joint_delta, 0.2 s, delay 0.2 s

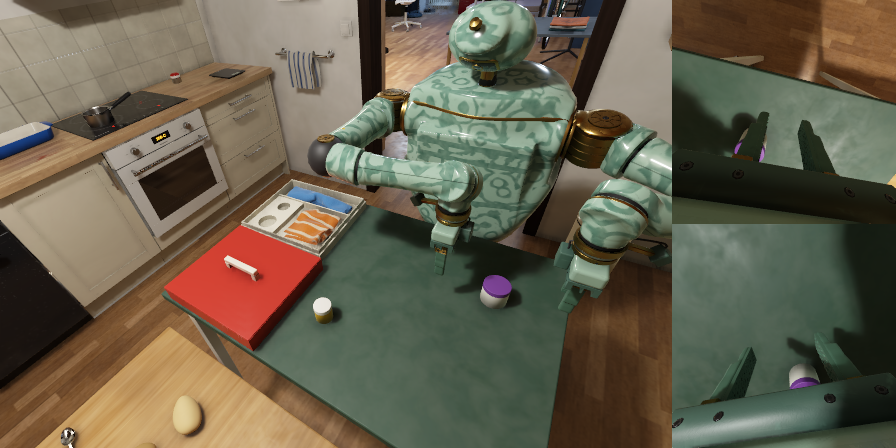R joints 102 8 -91 108 -122 108 154, 371 35 101, 0 0 -100, -100 -3 0, 72. L joints 87 64 -67 127 139 -128 19, 396 274 134, 0 0 -100, 100 2 0, 37. Torso joints 285. Base. Camera 932 166 681, -61 -47 -64, -54 83 -10

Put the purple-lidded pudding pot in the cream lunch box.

R486331496337492491511510 L500500500500500501500500 B500500500
